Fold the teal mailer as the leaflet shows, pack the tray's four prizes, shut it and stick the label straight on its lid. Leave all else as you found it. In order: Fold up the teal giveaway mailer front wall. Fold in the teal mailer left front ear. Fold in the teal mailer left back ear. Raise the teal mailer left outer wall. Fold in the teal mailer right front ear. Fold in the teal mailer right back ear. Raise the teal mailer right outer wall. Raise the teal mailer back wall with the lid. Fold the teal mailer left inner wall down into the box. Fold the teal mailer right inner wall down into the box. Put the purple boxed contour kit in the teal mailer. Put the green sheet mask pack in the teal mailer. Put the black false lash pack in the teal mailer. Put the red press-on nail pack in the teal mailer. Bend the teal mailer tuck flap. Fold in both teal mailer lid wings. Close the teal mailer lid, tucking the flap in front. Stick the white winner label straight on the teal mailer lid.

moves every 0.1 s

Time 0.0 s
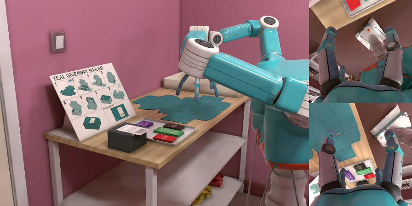C516 R569589646499600500486500401126t500427623i572500623m500572623r428500623e638525668 L543579555501600500515500599126t500573623i573500623m500427623r427500623e534535484

R501499500 L501499500
Lt500493503i496500502m500504502r504500502
Lt500469509i483500506m500517506r517500506
Lt500441506i464500509m500536509r536500509
Lt500423491i454500506m500546506r546500506
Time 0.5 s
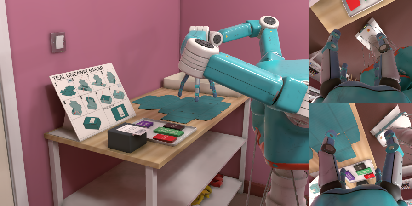C516 R569589646499600500486500401126t500427623i572500623m500572623r428500623e638525668 L543579555501600500515500599091t500545632i559500628m500441628r441500628e534535484

Lt500433480i458500502m500542502r542500502
hold
Li494500500m500506500r506500500
Lt500493495i497500499m500503499r503500499
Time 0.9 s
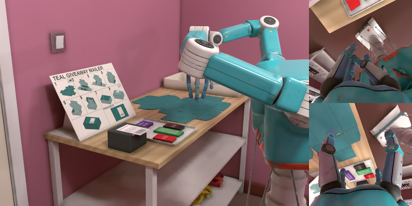C516 R569589646499600500486500401126t500427623i572500623m500572623r428500623e638525668 L543579555501600500515500599000t500483615i521500631m500477631r479500631e534535484

Lt500501500i495500493m500508493r505500493
Lt500511507i490500478m500510477r510500478
Lt500515508i498500465m500507464r502500465
Lt500517508i504500469m500501465r496500469
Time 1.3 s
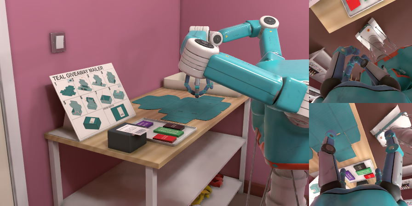C516 R569589646499600500486500401126t500427623i572500623m500572623r428500623e638525668 L543579555501600500515500599000t500484616i510500612m500477619r490500612e534535484

Lt500514507i509500480m500504475r491500480
Lt500504501m500498489
Lt500503501i504500496m500498496r496500496
hold
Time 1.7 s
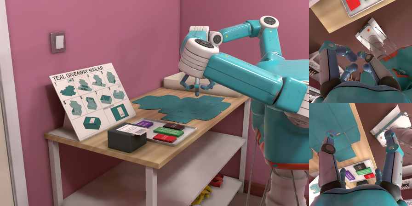C516 R569589646499600500486500401126t500427623i572500623m500572623r428500623e638525668 L543579555501600500515500599003t500498622i519500592m500481592r481500592e534535484

R500496500 L501496500
R501489500e501487497 L501489500e501493500
R501482499e501476495 L501481500e501485500
R501476499e501473496 L501476499e502480500
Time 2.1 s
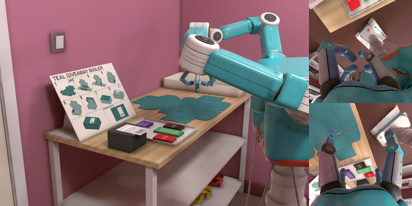C516 R569585646499600500486500401126t500427623i572500623m500572623r428500623e638519667 L543574556501600500515500599006t500500623i520500591m500481591r480500591e535531484

R501474500e502475496 L501474499e502480500
R501477500e501478498 L501477500e502482500
R501479500e500479499 L501480500e501482500
R500479500e500477498 L500480500e501482500
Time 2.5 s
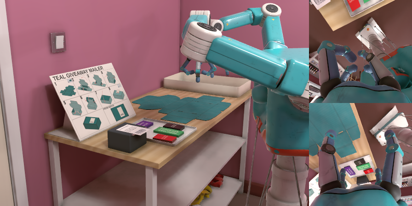C516 R569575646499600500486500401126t500427623i572500623m500572623r428500623e638509666 L543564555501600500515500599006t500500623i520500591m500481591r480500591e536523484

R500479500e500476497 L500480500e501482500
R501482500e500477497 L501481500e501483500
R500487500e498478498 L501486500e500486500
R500493500e498484497 Le499493500
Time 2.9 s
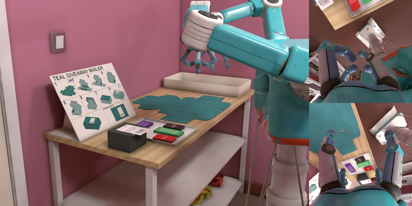C516 R569567646499600500486500401126t500427623i572500623m500572623r428500623e638499664 L543557555501600500515500599006t500500623i520500591m500481591r480500591e536515484

hold
R501499499
hold
hold
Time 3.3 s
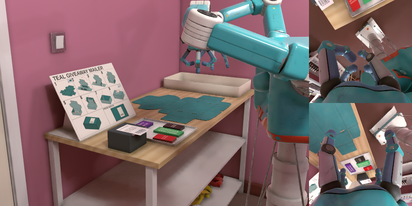C516 R569567646499600500486500401126t500427623i572500623m500572623r428500623e638497664 L543557555501600500515500599006t500500623i520500591m500481591r480500591e536515484

hold
hold
L503499502502499498500
L507501505503498496500
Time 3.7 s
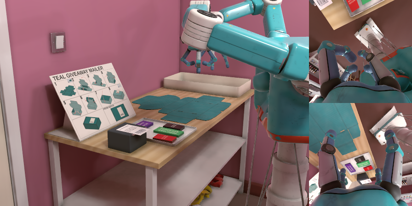C516 R569567646499600500486500401126t500427623i572500623m500572623r428500623e638497664 L544557556503600502513498599006t500500623i520500591m500481591r480500591e536515484

L511502507504497493500e499502499
L514502509506496491500e499501497
L517501511508495489500e497506495
L520501513509494486500e496509495
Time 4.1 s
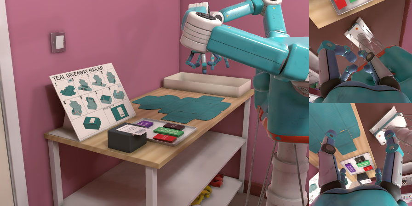C516 R569567646499600500486500401126t500427623i572500623m500572623r428500623e638497664 L550558560515598510507488599006t500500623i520500591m500481591r480500591e535517483

L522499515509492483500e497507497
L524496517510490481500e496510494
L526493518510488478500e496510494
L527488519510486475500e496511494
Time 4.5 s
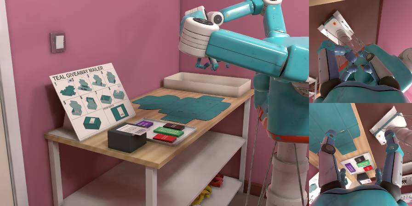C516 R569567646499600500486500401126t500427623i572500623m500572623r428500623e638497664 L562556569543585531483474595006t500500623i520500591m500481591r480500591e533521481

L525483521510484472500e495514492
L522478521509482470500e495514492
L517475521508481467500e496513493
L511471522507479464500e496515492
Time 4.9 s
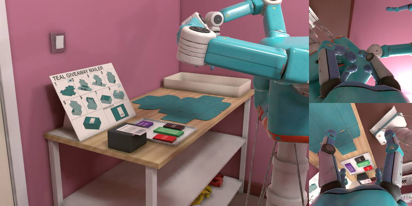C516 R569567646499600500486500401126t500427623i572500623m500572623r428500623e638497664 L571547578562558552451478584006t500500623i520500591m500481591r480500591e531526478

L503467522505477462500e496516492
L495466520503476460500e496518491
L485469519501476458500e497517492
L474472517500475456500e497517491
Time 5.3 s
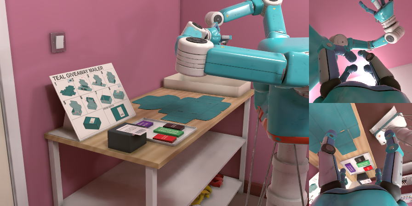C516 R569567646499600500486500401126t500427623i572500623m500572623r428500623e638497664 L567531589559511580420523556006t500500623i520500591m500481591r480500591e530533475

L465477514498475455500e497518489
L459483510497475455500e498517491
L454492506496475455500e498516489
L452500502495475456500e499515490
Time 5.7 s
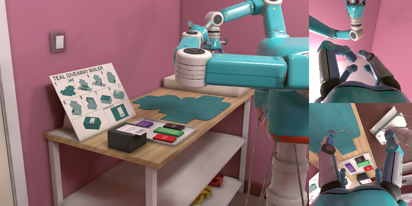C516 R569567646499600500486500401126t500427623i572500623m500572623r428500623e638497664 L547524593523487596441577524006t500500623i520500591m500481591r480500591e529539470

L452512497493475457500
L453522491491475457500
L457534487489476458500e500512489
L463543482487476459500e500511489
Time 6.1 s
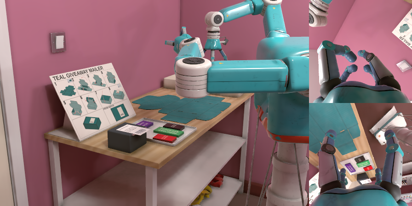C516 R569567646499600500486500401126t500427623i572500623m500572623r428500623e638497664 L528534590485498599490599500006t500500623i520500591m500481591r480500591e529545465

L471550477485476461500e501513491
L481554472483477463500e501510490
L490556467482479465500e501508490
L498556464481480468500e501509490
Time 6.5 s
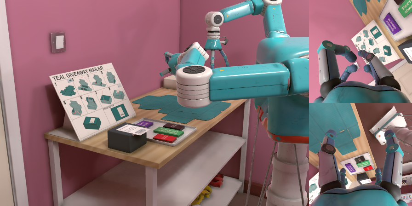C516 R569567646499600500486500401126t500427623i572500623m500572623r428500623e638497664 L518563575462543582554582482006t500500623i520500591m500481591r480500591e529550461

L505553461480482471500e502510492
L512549459479484473500e502509493
L517544457479485475500e502508493
L520536457479486479500e502508495
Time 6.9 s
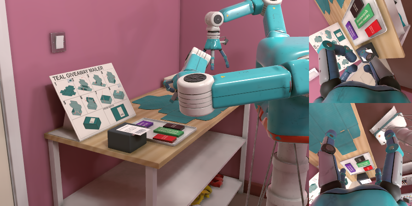C516 R569567646499600500486500401126t500427623i572500623m500572623r428500623e638497664 L523585556470579554586547479006t500500623i520500591m500481591r480500591e530554457

L522530457479488481500e502507495
L523525459480490483500e501504493
L522519462482492486500e501503494
L521514465483494488500e502506497
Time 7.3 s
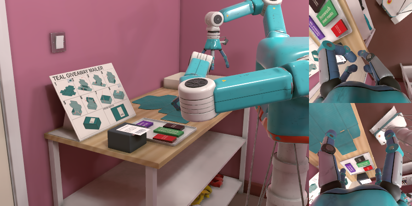C516 R569567646499600500486500401126t500427623i572500623m500572623r428500623e638497664 L532596540484595528596522482006t500500623i520500591m500481591r480500591e531557454

L519510468484495489500e502506497
L516506473486496491500e501504498
L513504477489497494500e501503498
L511502482491498495500e501503499
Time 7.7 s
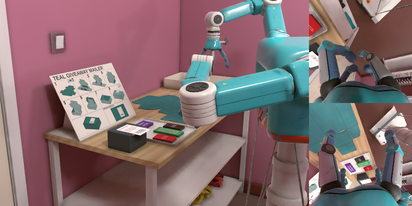C516 R569567646499600500486500401126t500427623i572500623m500572623r428500623e638497664 L540600526497600506599504485006t500500623i520500591m500481591r480500591e532559452

L508501487493499496500
L505500492496499498500
L502499496498499499500
L501499499
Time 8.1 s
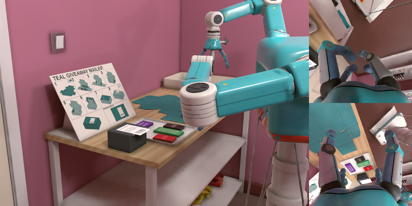C516 R569567646499600500486500401126t500427623i572500623m500572623r428500623e638497664 L542600522500600500599500487006t500500623i520500591m500481591r480500591e532559451

hold
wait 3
L501498500
L501497500
hold
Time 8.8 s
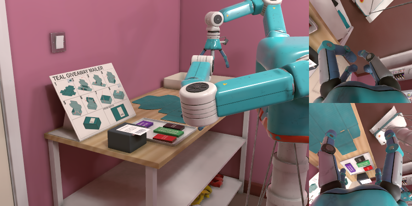C516 R569567646499600500486500401126t500427623i572500623m500572623r428500623e638497664 L542600523500600500599500487006t500500623i520500591m500481591r480500591e532559452

hold
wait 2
R500499501
R499499501500499501500
R498500501499499503500
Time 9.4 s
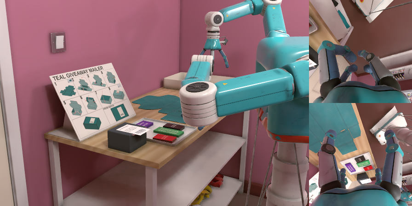C516 R568567646498600500487499401126t500427623i572500623m500572623r428500623e638497664 L542600523500600500599500487006t500500623i520500591m500481591r480500591e532559452

R496500502499499504500e503508506
R495500503499498504500e502511508 L501499500
R493501503498498505500e502511508
R491501502498497506500e502512508
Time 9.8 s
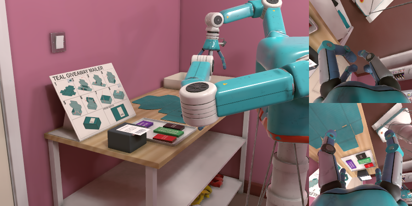C516 R565568647491600497490496401126t500427623i572500623m500572623r428500623e639501667 L542600523500600500599500487006t500500623i520500591m500481591r480500591e532559452

R491501502498496506500e501514509
R489502501498495507500e500516510
R486503500498495508500e498517511
R484503498498494508500e496518512
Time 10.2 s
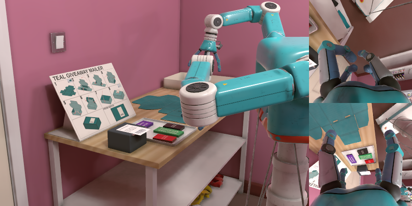C516 R559569647481598493498492400126t500427623i572500623m500572623r428500623e639508671 L542600523500600500599500487006t500500623i520500591m500481591r480500591e532559452

R482503496498492509500e493519511
R480503494498491509500e491520511
R478503490499490509500
R476502487500490510500
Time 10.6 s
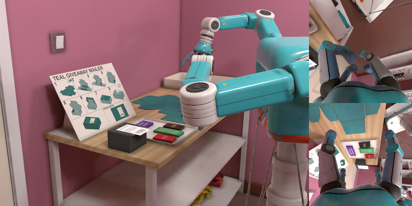C516 R549571644469594487514491401126t500427623i572500623m500572623r428500623e635517676 L542600523500600500599500487006t500500623i520500591m500481591r480500591e532559452

R473501483500488510500e480517508
R472500479500487510500
R469498473502484512500
R470498470503484511500e469510502
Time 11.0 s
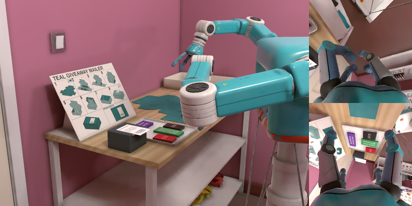C516 R536571633458589481536496407126t500427623i572500623m500572623r428500623e624524679 L542600523500600500599500487006t500500623i520500591m500481591r480500591e532559452

R471495464503482511500e466505499
R472493447499477512500e460504495
R478494423487471511500e456506492
R487491413474470509500e461507491
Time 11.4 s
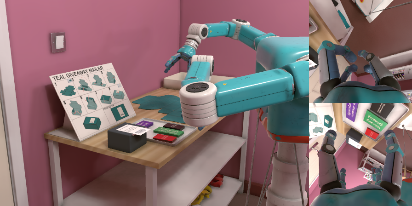C516 R525569605457577454569495428126t500427623i572500623m500572623r428500623e606527677 L542600523500600500599500487006t500500623i520500591m500481591r480500591e532559452

R494485422468477507500e470509492
R493478437467487507500e475513493
R487475450467495507500e478512493
R480475461469502506500e478513492
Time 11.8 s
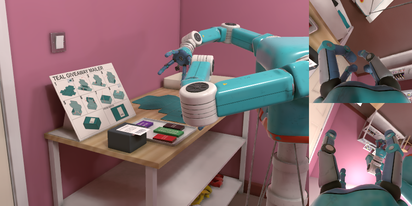C516 R521559577461541417581473449126t500427623i572500623m500572623r428500623e594531674 L542600523500600500599500487006t500500623i520500591m500481591r480500591e532559452

R474479473472508505500e480513492
R470485483477513504500e481511491
R468491490482518501500
R470498493487520498500e482508490
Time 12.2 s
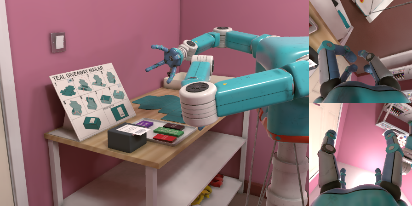C516 R507553570443513419571459443126t500427623i572500623m500572623r428500623e585535669 L542600523500600500599500487006t500500623i520500591m500481591r480500591e532559452

R475505497491520495500e483507489
R480512500495521492500e484502488
R486518501499521489500e486498490
R492524503503519487500e487497490
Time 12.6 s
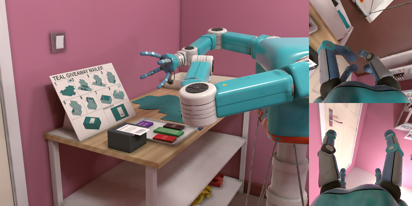C516 R498560571423519440544448427126t500427623i572500623m500572623r428500623e578537664 L542600523500600500599500487006t500500623i520500591m500481591r480500591e532560452

R497527505506517486500e488495490
R503532508509516485500e489495490
R508534509512515484500e489494490
R513533510514513484500e489494489
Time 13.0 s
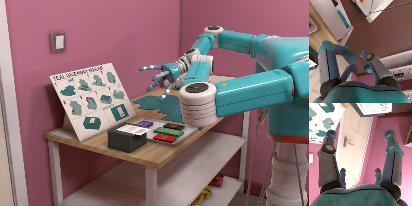C516 R499576575418545464514453413126t500427623i572500623m500572623r428500623e572535660 L542600523500600500599500487006t500500623i520500591m500481591r480500591e532559452

R517531512515510485500e491496491
R520529513515508485500e492496491
R521525513515507486500e492494490
R522522512515505487500e493497492
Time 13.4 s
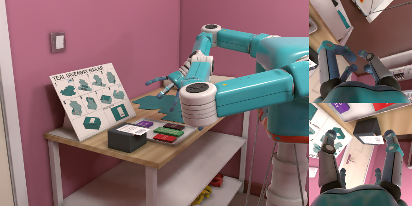C516 R508589581428568486495474403126t500427623i572500623m500572623r428500623e569533656 L542600523500600500599500487006t500500623i520500591m500481591r480500591e532559452

R521517512513504488500
R520514511512503489500
R517511510511503491500
R514508508509502492500
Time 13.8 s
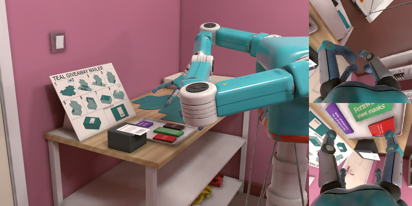C516 R516595586437578501488492401126t500427623i572500623m500572623r428500623e567531653 L542600523500600500599500487006t500500623i520500591m500481591r480500591e532559452

R512506506506501494500
R509503505505500496500
R505500503
R502499500501501499500
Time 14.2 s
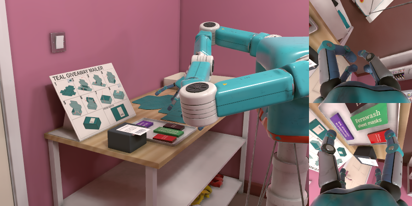C516 R519598589443582508487500401126t500427623i572500623m500572623r428500623e566530652 L542600523500600500599500487006t500500623i520500591m500481591r480500591e532559452

hold
R501499500500500500500
hold
hold
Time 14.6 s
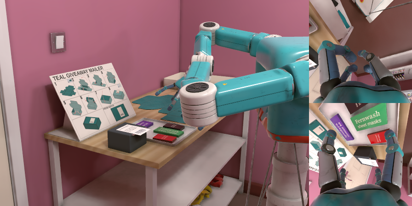C516 R520598589443582508486500401126t500427623i572500623m500572623r428500623e566530651 L542600523500600500599500487006t500500623i520500591m500481591r480500591e532559452

B500500497
B500500492
B499500484
B499500477
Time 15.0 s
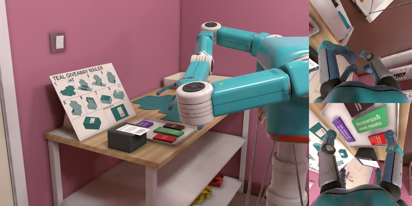C516 R521598591444582509484500401126t500427623i572500623m500572623r428500623e568530652 L542600524500600500599500485006t500500623i520500591m500481591r480500591e530559453

B499499473
B499498467
B499497462
R501499501 L500499501 B498496457
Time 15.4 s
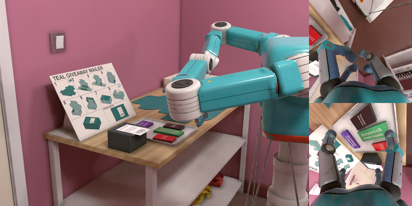C516 R527598599445582514475500403126t500427623i572500623m500572623r428500623e580530656 L542600531500600500597500475006t500500623i520500591m500481591r480500591e523559462

L500499501500501500500 B498494453
R501498500 B498493446
B498491442
B497489438
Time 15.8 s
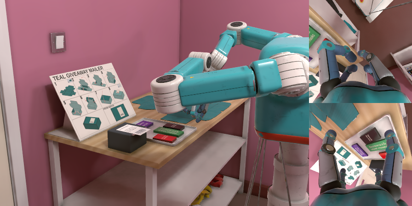C516 R539598613447582523460500408126t500427623i572500623m500572623r428500623e600530661 L543600543500600500592500460006t500500623i520500591m500481591r480500591e514559477

B497487435
R501499500 L501499500 B496485432
B496482429
B496480423
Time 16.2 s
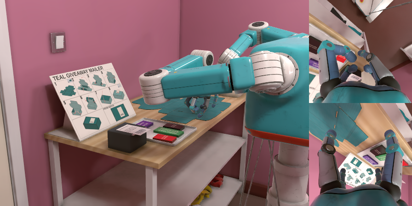C516 R560598629454582535440500420126t500427623i572500623m500572623r428500623e626530661 L547600560500600500580500439006t500500623i520500591m500481591r480500591e504559500

B496477422
R500499500 L500499500 B496474420
B498471416
B499469414
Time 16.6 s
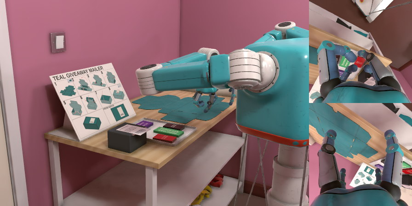C516 R584598639464582544423500437126t500427623i572500623m500572623r428500623e656530655 L556600576500600500563500422006t500500623i520500591m500481591r480500591e500559527

B500466414
B501464415
R501498500 L501498500 B503461419
B503458426
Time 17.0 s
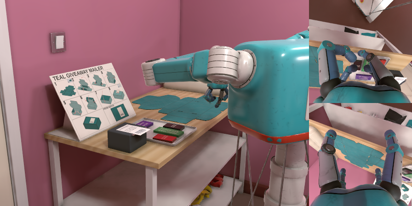C516 R616598646478582553408500462126t500427623i572500623m500572623r428500623e690530640 L570600593500600500538500407006t500500623i520500591m500481591r480500591e503559561

R500499500 B504455436
B503452442
B502450444
B501447443
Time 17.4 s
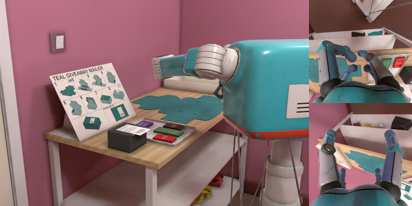C516 R641598645491582557401500484126t500427623i572500623m500572623r428500623e712530622 L585600604500600500515500401006t500500623i520500591m500481591r480500591e512559590

B501445443
B501442450
B501440454
B501437459
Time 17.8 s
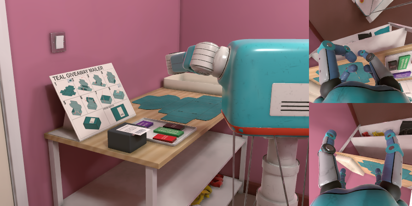C516 R661598641502582557400500503126t500427623i572500623m500572623r428500623e728530602 L598600612500600500496500400006t500500623i520500591m500481591r480500591e526559615

B500435462
B499433466
L500499499 B499431472
B499429477
